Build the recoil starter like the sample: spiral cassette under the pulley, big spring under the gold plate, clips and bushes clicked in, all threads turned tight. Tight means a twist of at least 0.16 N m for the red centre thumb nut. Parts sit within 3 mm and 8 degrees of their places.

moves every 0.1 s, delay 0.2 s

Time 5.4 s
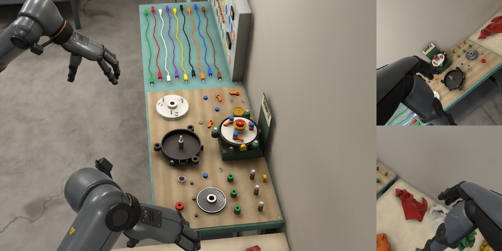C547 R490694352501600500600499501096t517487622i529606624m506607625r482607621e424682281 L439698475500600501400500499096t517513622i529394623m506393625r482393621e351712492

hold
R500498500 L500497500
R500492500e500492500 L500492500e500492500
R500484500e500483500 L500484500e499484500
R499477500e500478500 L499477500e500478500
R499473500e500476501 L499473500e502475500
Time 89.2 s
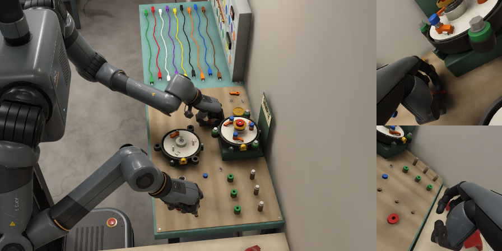C547 R502756410501600500599499511003t518532608i525561609m506544575r487540566e400743377 L524785513501600500404501471000t517464607i525446609m506456569r487460561e421749547

L500497500i499514491m500500497r500499498
L500491500
L500479499500504500500
L498465497500511500500m500499498r500499498e507494513
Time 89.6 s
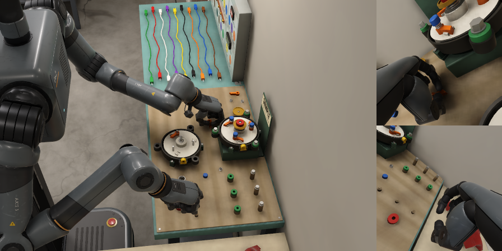C547 R502756410501600500599499511003t518532608i525561609m506544575r487540566e399743377 L524784513500600501404501472000t517464607i525446609m506456566r487459558e421749547

L496460495500521500500
L495466492500531501500
L494476490500538501500
L493483490500539500500
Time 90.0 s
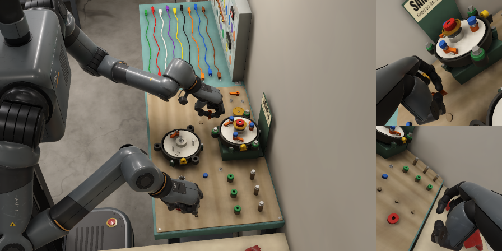C547 R502756410501600500599499511003t518532608i525561609m506544575r487540566e400743377 L523770511500600501400500494000t517464607i525446609m506455564r487458556e423747552

L493488490499539500500
L493491489499540500500
L494493489499540500500
L494496490499539501500
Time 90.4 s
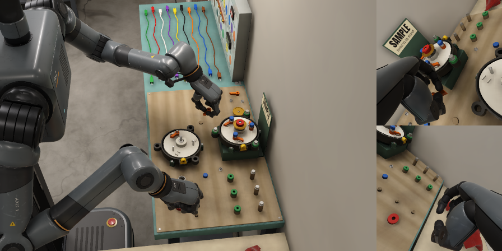C547 R502756410501600500599499511003t518532608i525561609m506544575r487540566e400743377 L520763506500600501413500550000t517464607i525446609m506455563r487458556e426740563

L494498490500539501500
L493498490500540501500
L493499489499540501500
L493501489499539501500e525489489
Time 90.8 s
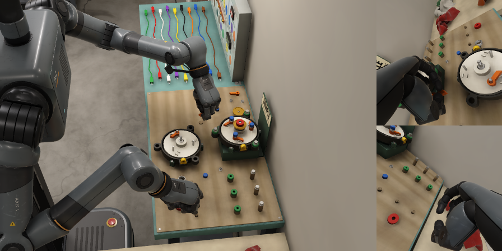C547 R502756410501600500599499511003t518532608i525561609m506544575r487540566e400743377 L518761503500600501449499586000t517464607i525446609m506455563r487458556e433732569

L494502489500539500500
L494502489500539500500
L493503489500539500500
L493503489500539500500
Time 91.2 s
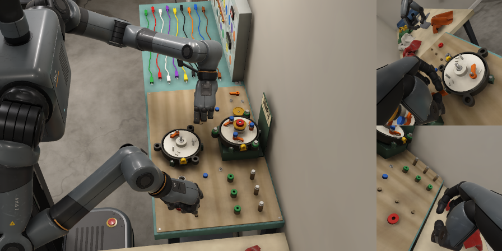C547 R502756410501600500599499511003t518532608i525561609m506544575r487540566e399743377 L515761498500600500505500600000t516464607i525446609m506455563r486458556e444727566

L493504489500539500500
L493505489500539500500
L493507489501539500500e526480478
L493508490501537500500e526471484
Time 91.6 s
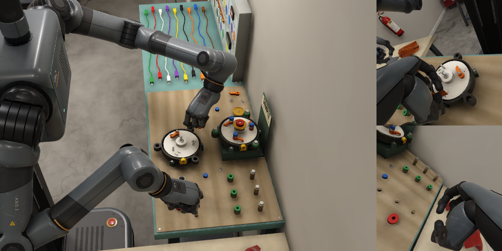C547 R502756410501600500599499511003t518532608i525561609m506544575r487540566e399743377 L511763493500600500565500576000t516464607i525446609m506455563r486458556e455721557

L495509493500531500500e522472486
L497510495500521500500e513484487
L498508497500512500500e506495491
L499504499
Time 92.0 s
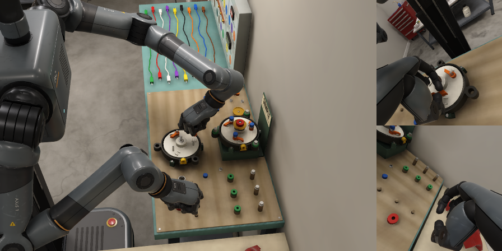C547 R502756410501600500599499511003t518532608i525561609m506544575r487540566e399743377 L509767489500600500593500536000t516464607i525446609m506455563r486458556e466711549

hold
hold
hold
L500500498500505501500e505493494
L501501497500510503500t505486493i499514489r500499500e509486488
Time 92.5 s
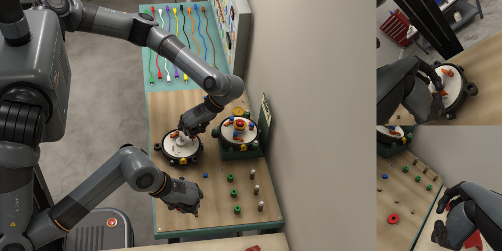C547 R502756410501600500599499511003t518532608i525561609m506544575r487540566e400743377 L509768488500600500596500529000t516464607i525446609m506455563r487458556e467710547

L502500496500512503500e511484484
L501500496501512503500e510485483
L501500496501513503500e508487482
L501500497500512503500e507488483
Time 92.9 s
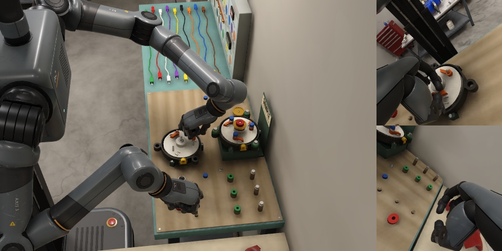C547 R502756410501600500599499511003t518532608i525561609m506544575r487540566e400743377 L509768487497600500599503516000t516464607i525446609m506455563r486457556e470706542

L501500498
L501500499500502500500
hold
hold
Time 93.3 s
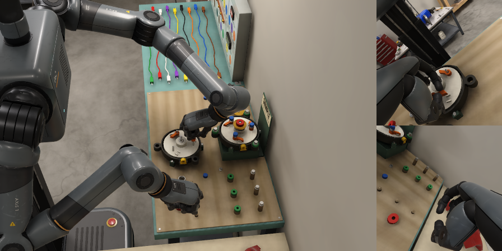C547 R502756410501600500599499511003t518532608i525561609m506544575r487540566e399743377 L509769486493600501600507503000t516464607i525446609m506455563r486457556e473701536

L499500501500498500500
L499501501500496500500
L500503501
L500504500
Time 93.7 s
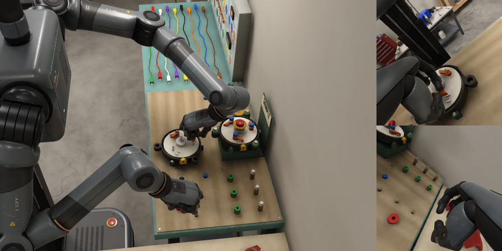C547 R502756410501600500599499511003t518532608i525561609m506544575r487540566e400743377 L509769486494600501600506504000t516464607i525446609m506455563r486457556e473701536

L500503500
hold
hold
hold
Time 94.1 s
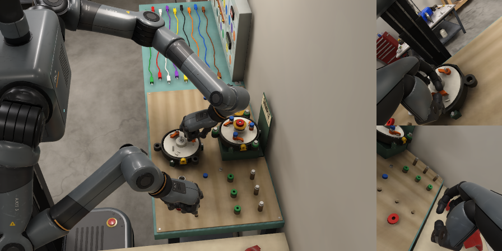C547 R502756410501600500599499511003t518532608i525561609m506544575r487540566e400743377 L509770486494600501600506506000t516464607i525446609m506455563r486457556e473702536

L499505503500493504500
L499509505499485507500
L499511507498482509500
L499511507498484508500
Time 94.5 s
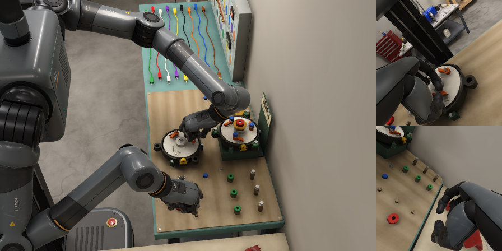C547 R502756410501600500599499511003t518532608i525561609m506544575r487540566e399743377 L509771487490599500599510513000t517464608i525446608m506455563r486457556e473703536

L499509506499490505500
L500505503
hold
hold
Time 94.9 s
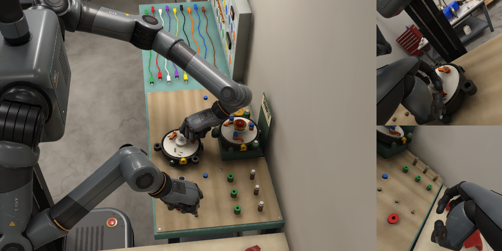C547 R502756410501600500599499511003t518532608i525561609m506544575r487540566e399743377 L509773488481598495593519530000t516464607i525446608m506455563r486457556e471706537

Lt504489495i499511493
Lt503492497i499509495
Lt503494498i499508496
Lt503495498i499507496
Lt503496499i500506497
Li500505497
Lt503497499
Lt502497499i499504498
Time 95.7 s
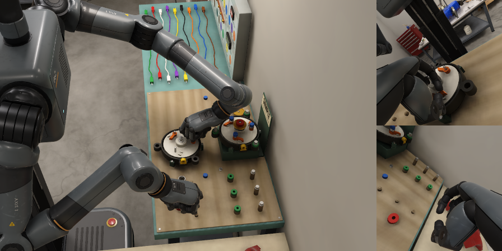C547 R502756410501600500599499511003t518532608i525561609m506544575r487540566e399743377 L509773488481598495593519530000t517464607i525446608m506455563r486457556e471706537

Lm500500501r500501501
Lt502498500
Lm500501502r500501502
Li500503499
L501503501
Lm500500501r500500501
Lt501498500
hold
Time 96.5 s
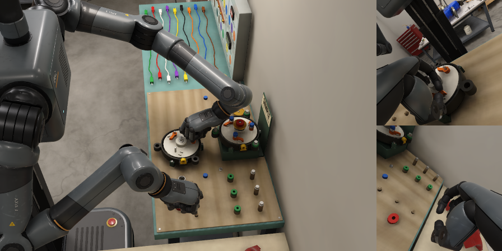C547 R502756410501600500599499511003t518532608i525561609m506544575r487540566e400743377 L509774488481598495593519530000t518464607i525445608m506456565r487458558e471706537

hold
Lt501499500i500502499
Lt500499500i500501500
Lt500501500i500499500
Lt500502500i500498500
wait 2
Lt500501500
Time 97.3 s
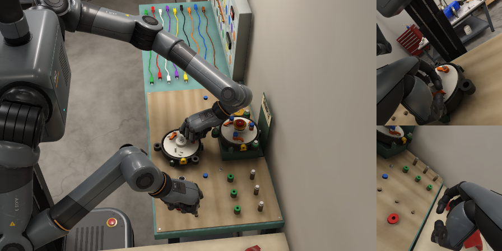C547 R502756410501600500599499511003t518532608i525561609m506544575r487540566e400743377 L509774488481598495593519531000t517465607i525444608m506456566r487458559e471706537

hold
hold
L500499498500502497500t500499500i500498500m500501504r500501503e501495504
L499498497500504494500t500497501i500502501m500501509r500502508
L499499498500504495500t500495501i500504501m500500508
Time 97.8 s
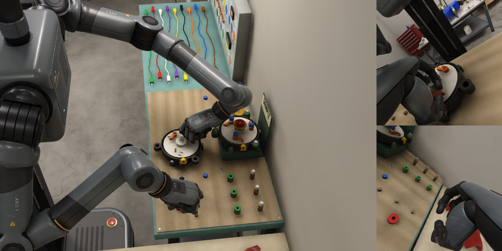C547 R502756410501600500599499511003t518532608i525561609m506544575r487540566e400743377 L509774488482598495593519530001t517466607i525443608m506456566r487458559e471706537

L499500500
Lt500500499i500501499
Lt501498498i500503497m500500499r500500499
Lt501495497i500505496m500500497r500500497
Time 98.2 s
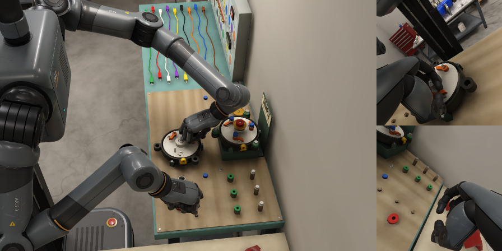C547 R502756410501600500599499511003t518532608i525561609m506544575r487540566e400743377 L509774488487599496596513526000t517464608i525445610m506456575r487460567e471705539

L500500500t501494497i500505497
Lm500500497r500500497
Lt500496498i500503499m500500497r500500497
Lt500496499m500500497r500500497
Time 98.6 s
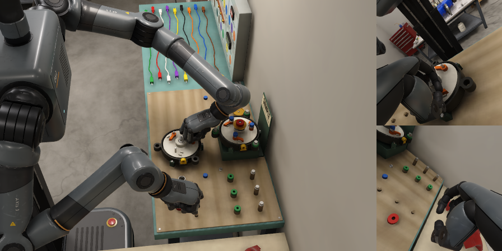C547 R502756410501600500599499511003t518532608i525561609m506544575r487540566e400743377 L509774488487599496596513526000t518461606i524449606m506456572r487460564e471705539

Lm500500497r500500497
Lt501496499m500500497r500500497
Li500503499m500500497
L499500500500498500500t500500501i500499501m500500497r500499498
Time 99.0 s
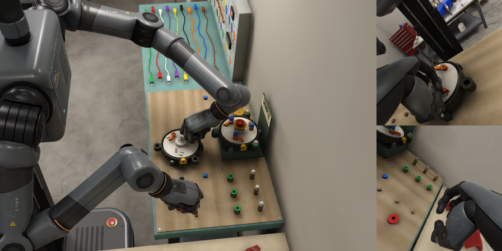C547 R502756410501600500599499511003t518532608i525561609m506544575r487540566e400743377 L509774488487599496596513526000t517461606i524449607m506456568r487460560e471705539

L499500501500496500500r500498499
Lt500499500i500500501m500500501r500499501
Li500501500m500500502
Lt501497499i500502499m500500503r500500502
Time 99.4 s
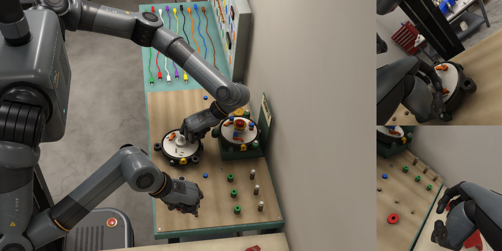C547 R502756410501600500599499511003t518532608i525561609m506544575r487540566e400743377 L509774488487599496595514529000t517461607i524448608m506456565r487459558e471705540

L500497500t501497498r500500502
L500491500t500499499i500499500m500500503r500501503
L498485500500496500500t500503500i500495501m500500505r500501505
L495483501500485500500t500509501i501489501m500500506r500501505
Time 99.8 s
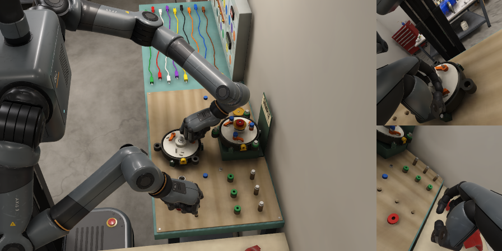C547 R502756410501600500599499511003t518532608i525561609m506544575r487540566e400743377 L509774488487599496595514530000t517461607i524449608m506456568r487459560e471705541

L493484501500474500500r500500504
L491488502500467500500e482499546
L489493502500464500500m500500501e477500547
L489495501499463500500e473499546
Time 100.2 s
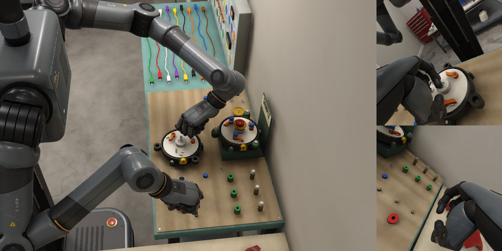C547 R502756410501600500599499511003t518532608i525561609m506544575r487540566e400743377 L507767488489599494587513548003t517467607i525440609m506456574r487460566e468703551

L489497500499463500500e471497543
L489498500499463500500
L489499501500463500500
L490500501500463500500
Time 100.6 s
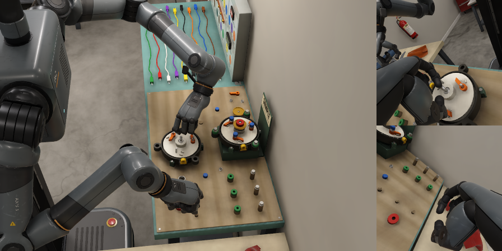C547 R502756410501600500599499511003t518532608i525561609m506544575r487540566e400743377 L503764488494599489550513586006t517470608i525438609m506456575r487460567e458702570

L489501501500464500500
L489501500499466500500
L490501499499468500500
L489502498499468500500e472518510
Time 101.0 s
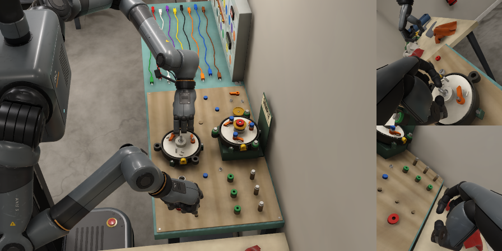C547 R502756410501600500599499511003t518532608i525561609m506544575r487540566e400743377 L498765489501599488492512599006t517470608i525438609m506456575r487460567e445699583

L490502498500468500500e465538505
L491503499500468499500e463548497
L492505501500467499500
L494508501500473499500
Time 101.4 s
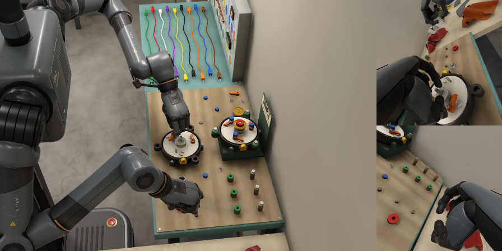C547 R502756410501600500599499511003t518532608i525561609m506544575r487540566e400743377 L494765488506599490448512585006t517470608i525438609m506456575r487460567e433706588

L497511501500482500500
L499509501501491500500
L500505501501497500500
hold
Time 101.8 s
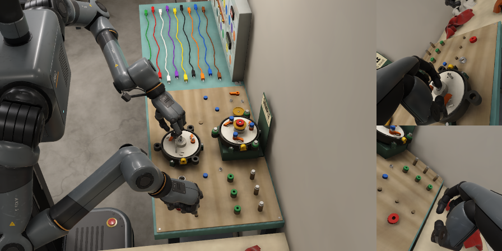C547 R502756410501600500599499511003t518532608i525561609m506544575r487540566e400743377 L491769488510599492423513563006t517470608i525438609m506456575r487460567e421722584

hold
L499501499503500496500
L499502499506501492500t500502500i500498500
L498503499508501489500
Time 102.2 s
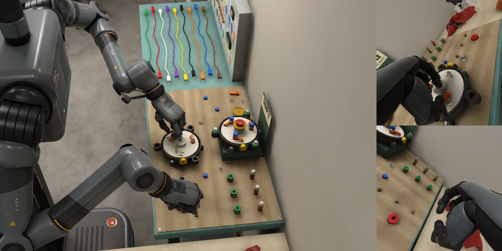C547 R502756410501600500599499511003t518532608i525561609m506544575r487540566e400743377 L492769489511599493422513562006t517470608i525438609m506456575r487460567e420724583

L498503499509501488500t500502500i500498500
L498504499509501488500
L499504499509501488500
L498504500509501488500
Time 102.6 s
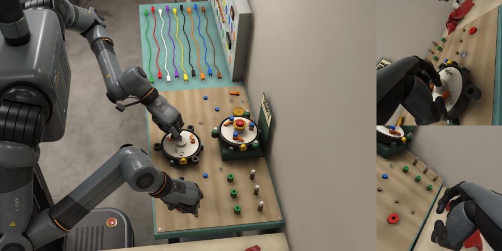C547 R502756410501600500599499511003t518532608i525561609m506544575r487540566e400743377 L491771489526596505426517565009t517471608i526436609m506456575r487460567e418728581

L498504499508501489500
L499507499505501493500
L499510500
L500507500
